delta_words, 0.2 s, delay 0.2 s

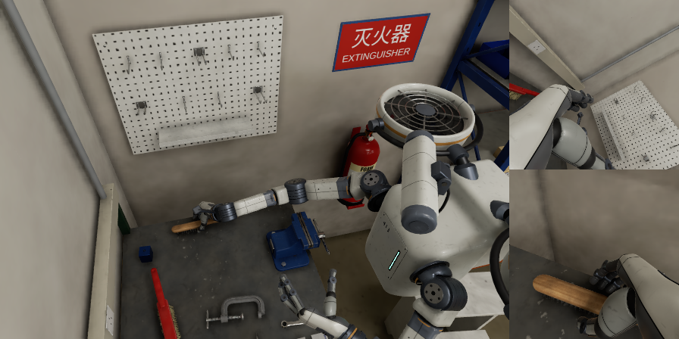R -223 1128 797, -45 88 -13, -27 0 96, 52, tips 15 13 125, 21 80 125, 4 80 125, -12 81 122, -27 83 109. L 126 760 383, -12 -17 98, 99 -3 11, 96, tips 15 12 123, 21 -106 124, 4 -106 125, -13 -107 122, -28 -104 102. Camera 1168, 0 72 69, 100 0 0

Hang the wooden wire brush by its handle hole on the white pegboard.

R down 4 near 1 open 1t500500500i500500500m500500500l500501500 L right 0
